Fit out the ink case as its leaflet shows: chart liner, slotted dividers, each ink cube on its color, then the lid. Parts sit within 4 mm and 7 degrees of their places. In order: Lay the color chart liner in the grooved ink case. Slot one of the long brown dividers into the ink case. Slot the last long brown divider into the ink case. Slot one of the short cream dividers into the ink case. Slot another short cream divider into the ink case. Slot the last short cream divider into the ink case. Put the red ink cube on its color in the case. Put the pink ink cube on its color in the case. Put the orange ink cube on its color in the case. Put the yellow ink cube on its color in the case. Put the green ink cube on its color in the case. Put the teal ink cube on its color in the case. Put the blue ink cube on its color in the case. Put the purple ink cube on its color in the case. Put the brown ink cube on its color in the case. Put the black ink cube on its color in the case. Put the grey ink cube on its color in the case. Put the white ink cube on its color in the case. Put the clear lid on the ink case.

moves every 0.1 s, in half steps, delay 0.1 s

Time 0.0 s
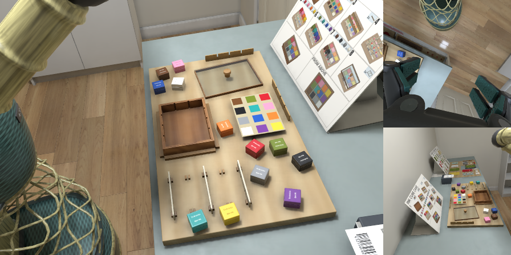C545 R426599514500600499470501595112e452554398

hold
R506500492500506500500
R516502482500514500500
R534504461500520500500
R554508440500528500500
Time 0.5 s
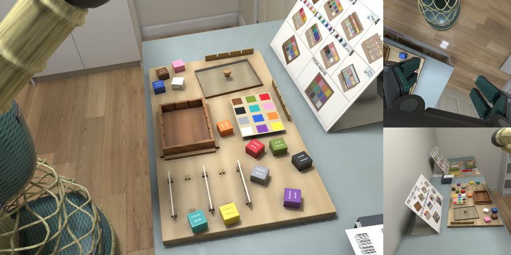C545 R429599511500600499477501597112e453554395

R569512426500532500500
R573514419500532500500
R574516421500532500500
R574516421500532500500
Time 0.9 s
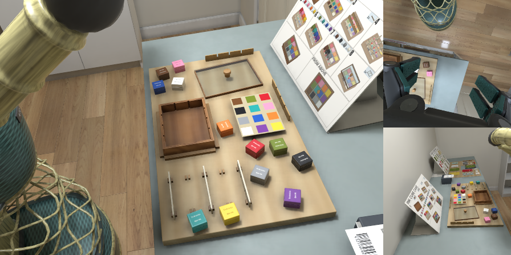C545 R444602495500600500500500600112e456555378

R575516419498532500500
R575516419498532500500
R574518421500532500500
R574518421500532500500
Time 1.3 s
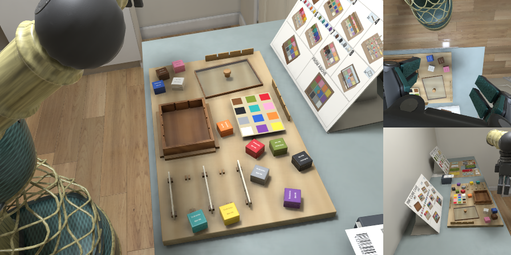C545 R460606477500600500524500597112e458559360

R573520419500532500500
R575520419498532499500
R574520421498532499500
R574522421500532500500
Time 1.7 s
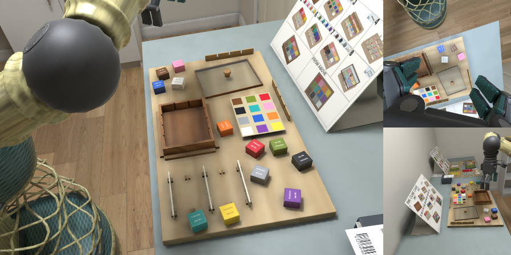C545 R476611459500600500547500588112e458563343

R574524421500532500500
R572524421498532499500
R572526421498534499500
R572526421500532498500
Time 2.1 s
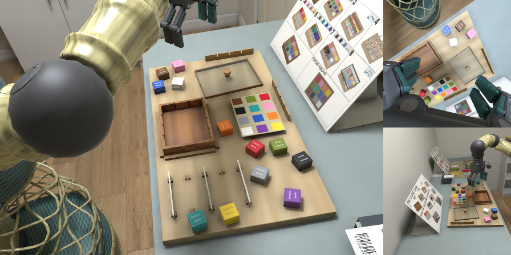C545 R492616442499600500567501574112e456568329

R574528421500532500500
R572530423500532500500
R571534426500532498500
R570536424500532498500
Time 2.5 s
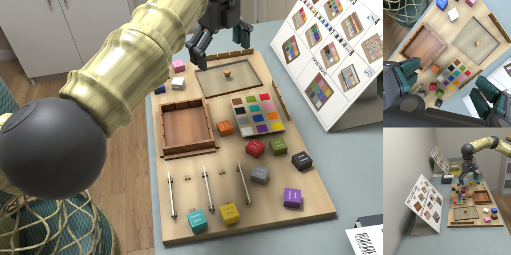C545 R508623424499600500583500555112e454573318

R570542424498532499500
R567546427498532500500e499532469
R561548434500532498500e502534475
R551552445500532498500
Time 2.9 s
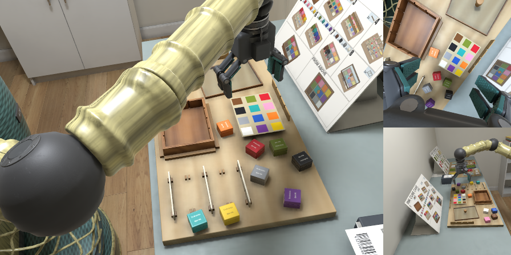C545 R523632408499600500594501533112e453580311

R538548460500530498500
R520536481500522498500
R508522492500514498500
R501510498
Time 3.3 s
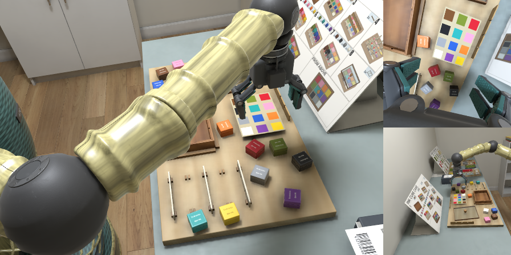C545 R530642400500600500599500514112e453585307

hold
hold
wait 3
R499498502
hold
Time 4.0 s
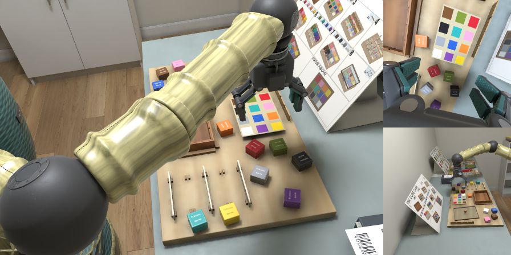C545 R530643400500600500599500513112e453585307

R499498502
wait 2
R499506502
R499518504498500500500
R499536504
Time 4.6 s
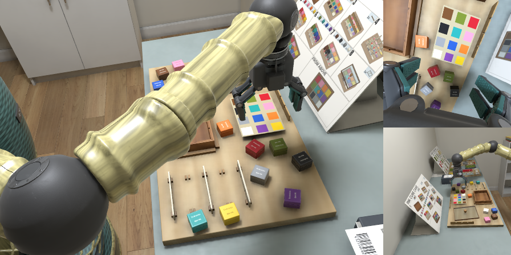C545 R530643400500600500599500513112e453585307

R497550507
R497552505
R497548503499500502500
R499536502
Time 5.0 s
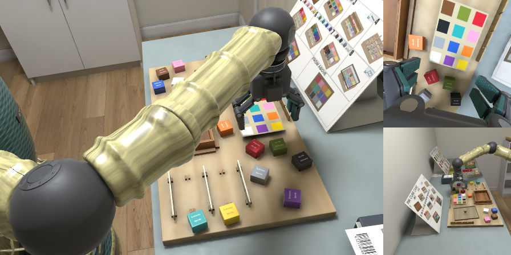C545 R529652401500600499599500513112e455588307

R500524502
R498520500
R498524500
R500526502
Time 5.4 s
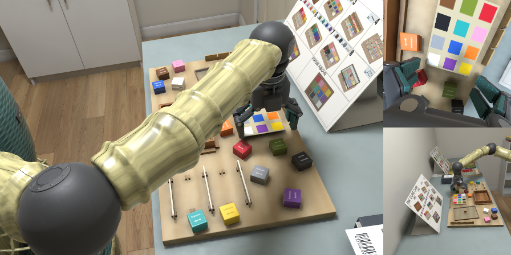C545 R529659401499600499599501513112e456590308

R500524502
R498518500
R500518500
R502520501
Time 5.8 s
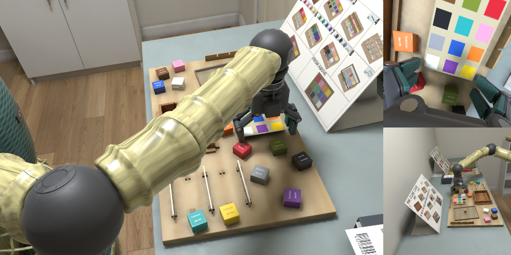C545 R529663401498600498599502513112e457591308

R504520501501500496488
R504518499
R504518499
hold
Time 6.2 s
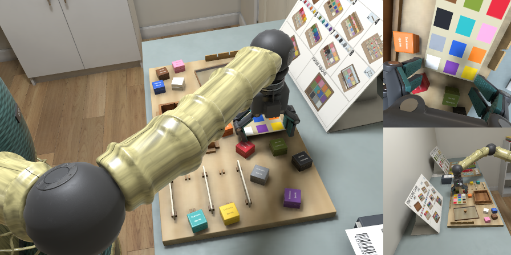C545 R529664401497600498599504513105e457591309

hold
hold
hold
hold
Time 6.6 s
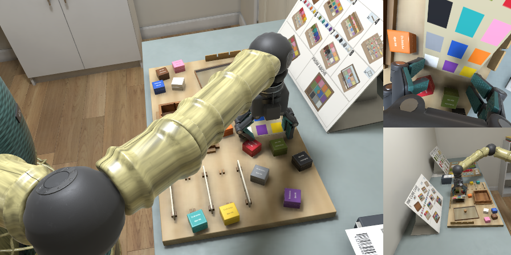C545 R529665401499600499599501513099e457592308

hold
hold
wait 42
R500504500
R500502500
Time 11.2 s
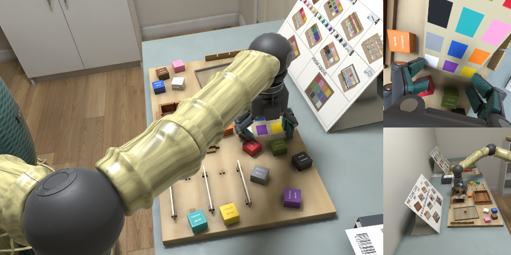C545 R529665401500600499599501513099e457592308

R500498500
R500496500
R500494500
R498492500500500500509
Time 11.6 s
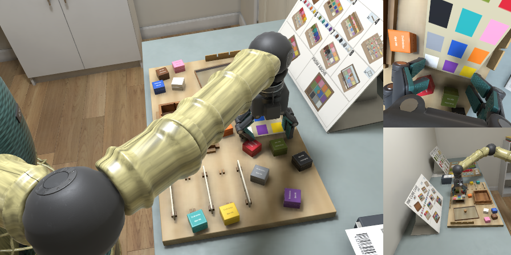C545 R529664401499600499599501513098e457592308

R498492500
R498490500
R500486500
R500482502
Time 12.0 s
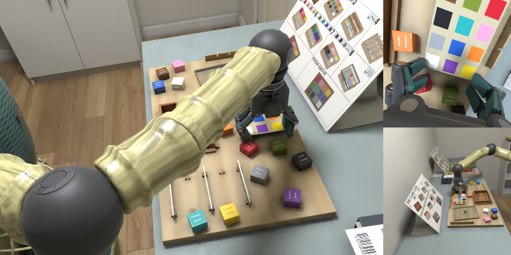C545 R529663401499600499599501513099e456591308

R499480502
R499482502
R500488500
R500494500
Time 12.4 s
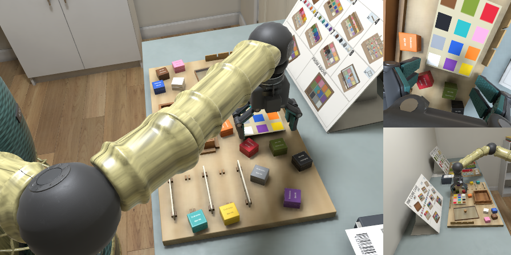C545 R529659401499600499599501513112e456590308

hold
hold
R497498507
R497498513
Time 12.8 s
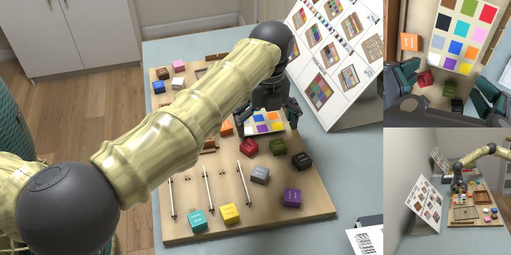C545 R529658401499600499599501513112e456589308

R497500513500502500500
R498502511
R499512506
R499522502
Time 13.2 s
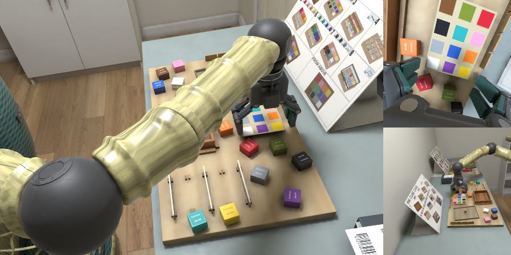C545 R529658404499600499599501512112e456589309

R500526500
R500524500
R499520502
R499514502
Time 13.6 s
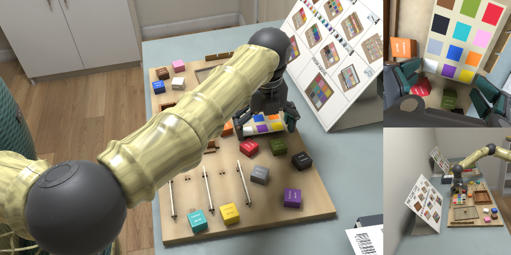C545 R529664404499600499599501512112e457591309

R498508500
R500506500
hold
hold
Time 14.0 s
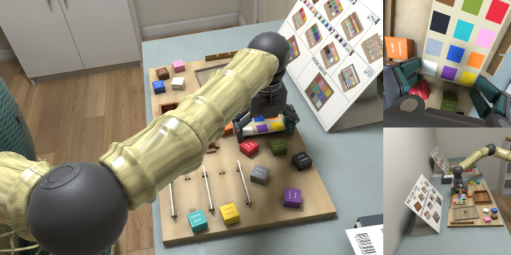C545 R529666404499600499599501512112e458592309

R499498502500500500489
hold
hold
hold
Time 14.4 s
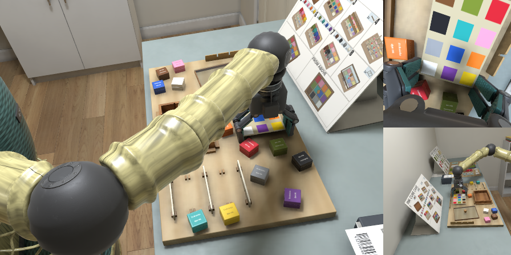C545 R529666404499600499599501512108e458592309

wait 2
R500492500500500500504
R498484500
R498474500e497498497
R496464499
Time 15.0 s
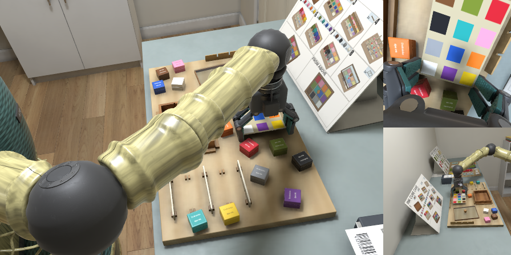C545 R529664404499600499599501512108e457591309

R479448497496500501500
R455434494492500502500
R430440490488500503500
R414456485486500503500
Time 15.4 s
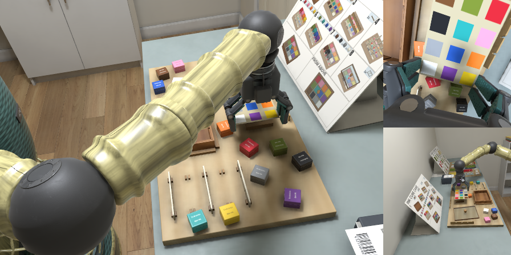C545 R522652403499600496599502512108e455587308

R406472483485500506500
R403482482485500506500
R401492482485500506500
R402500484485500506500e483494479
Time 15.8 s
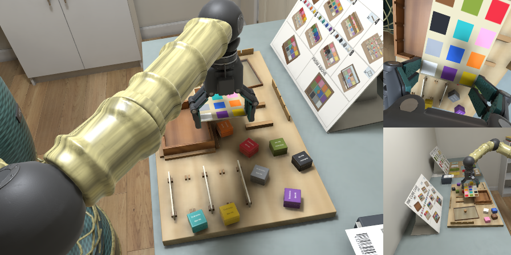C545 R502646399497599485599504512108e448581302

R412504486485502508500
R429508488487502507500
R453510493489500505500
R470508495491500504500
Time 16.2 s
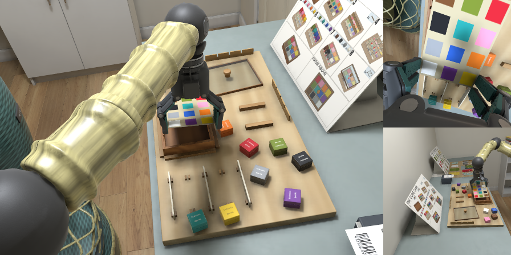C545 R485648396494597476599509511108e445580298

R485506497493500504500
R496504501
R500502502500500500500
hold
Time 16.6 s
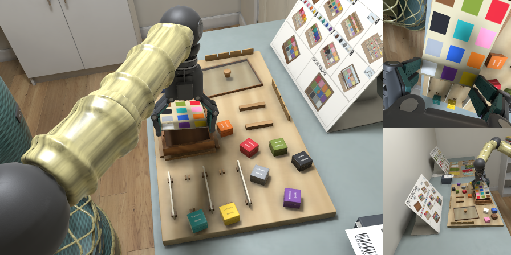C545 R482649396492596472599511510108e446579300

hold
hold
R498502500
R500504500498502500500
R500508500
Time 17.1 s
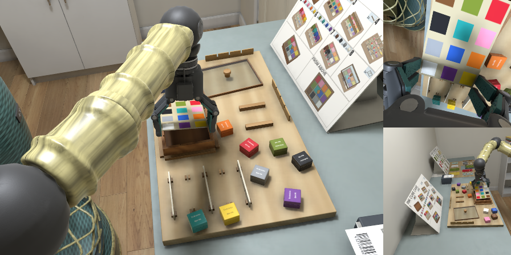C545 R482649396492596472599511510108e445579299

R500510500
R502512500
R504512501
R503512503
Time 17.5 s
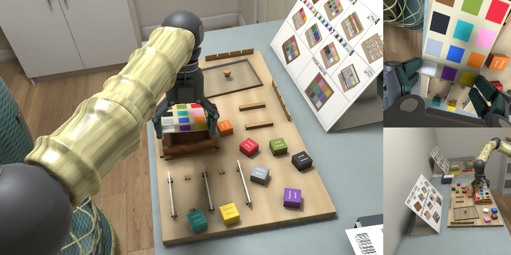C545 R483651395492596472599511509108e446580300

R501512504501498498500
R499514504501498494500
R497518505502498489500
R497518507502496489500
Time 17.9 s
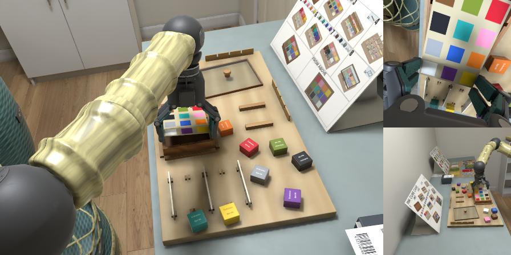C545 R483654396494596472599509510108e447580300

R497514507502496489500
R497510507
R497506505501500496500
hold
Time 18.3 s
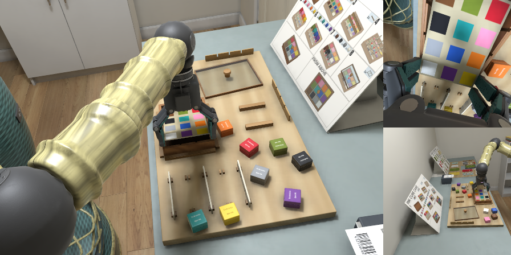C545 R483658397501596473599502512108e447581300

hold
R500500502
hold
hold
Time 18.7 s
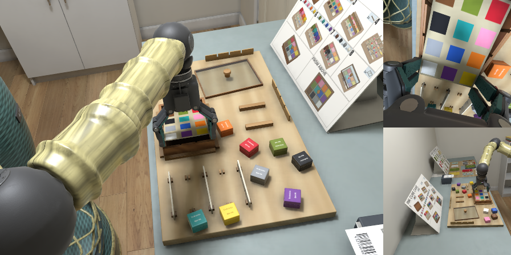C545 R483658397502596473599501512108e447581300

hold
R498500500500500500510
hold
R500496500
R500490500
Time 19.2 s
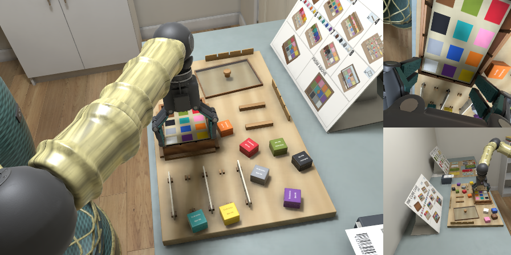C545 R483658397502596473599501512112e447581300

R500490500
hold
hold
hold
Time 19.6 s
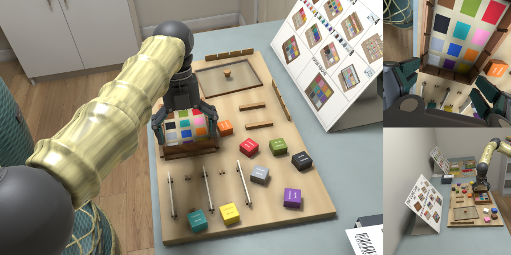C545 R483657397502596473599501512112e446580300

R511496510502500500460
R527494518504500501460
R550492531506500501460e520506524
R570490543508500500460
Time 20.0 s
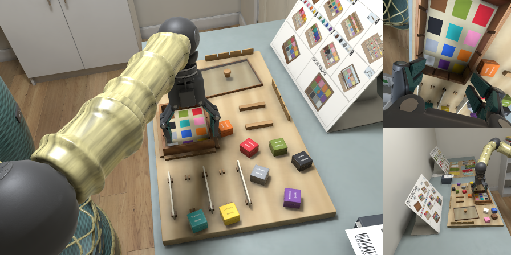C545 R487656400502597475599501512087e447580301

R584488550511500502460
R589486553511500502460
R591484555510500500472
R591488557510500498500
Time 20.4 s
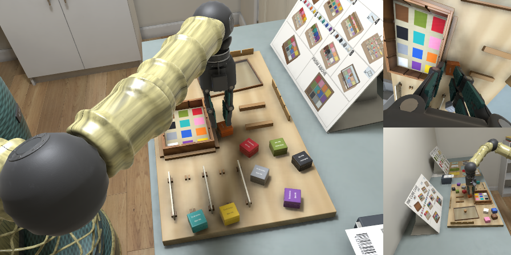C545 R505653410500598482599502512017e454580311

R593490556512500499500
R593490554512500499500
R593492554510500498500e534518564
R589496555510500498500
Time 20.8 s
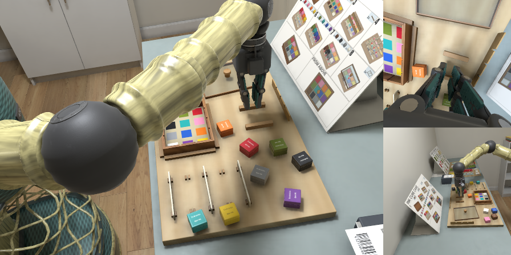C545 R526651422499599490599502512016e461581325

R582504551510500500500
R569508541510500500500
R548514528510500498500
R526514516507500496500
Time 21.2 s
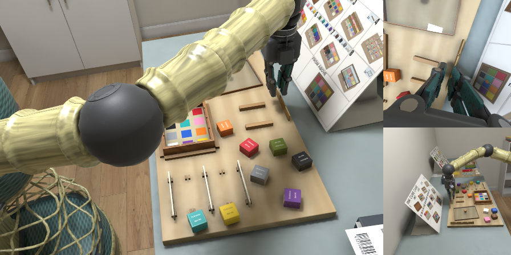C545 R542652432498600496599502512016e468586339

R510508508
hold
hold
hold
